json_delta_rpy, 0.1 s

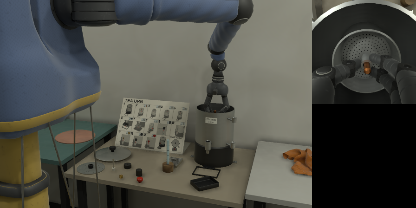R 919 -336 254, 2 2 -100, -12 99 2, 11, tips 0 -16 177, 15 20 178, -15 16 178. Base. Camera -774 -907 779, 85 46 -26, 48 -88 -1

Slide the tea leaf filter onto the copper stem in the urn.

{"arm": {"grip": 0.10, "thumb": {"thumb_x": 0.0, "thumb_y": -1.8, "thumb_z": 0.4}, "index": {"index_x": 0.0, "index_y": 1.6, "index_z": 0.2}, "middle": {"middle_x": 0.0, "middle_y": 1.6, "middle_z": 0.1}}}
